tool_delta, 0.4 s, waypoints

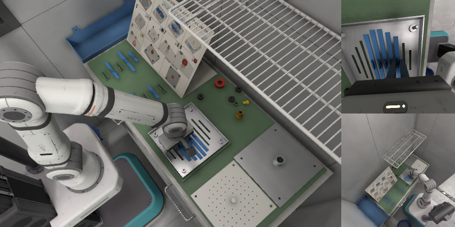R -45 833 295, 0 100 1, -80 0 -60, 10. Base. Camera 868, -8 89 45, 100 9 0

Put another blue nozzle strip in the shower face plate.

R499500488500500500501
